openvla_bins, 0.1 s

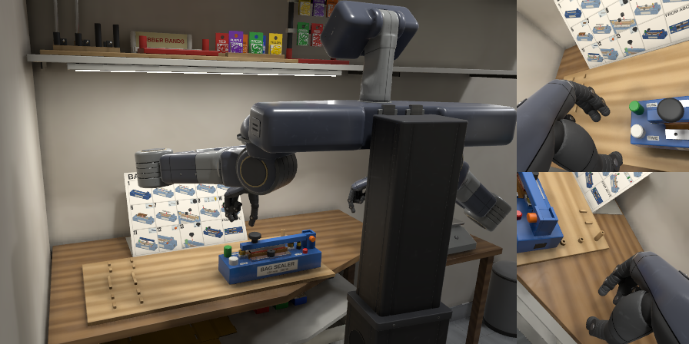R 348 131 1457, -3 97 25, -89 -14 44, 18, tips 15 24 125, 16 70 125, 6 44 74, -10 40 66, -21 39 60. L -46 135 1224, -3 97 25, 81 17 -57, 48, tips 15 -15 124, 24 -78 125, 6 -79 125, -10 -40 66, -22 -39 59. Base. Camera 657, 3 -97 -25

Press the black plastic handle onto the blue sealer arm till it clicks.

done
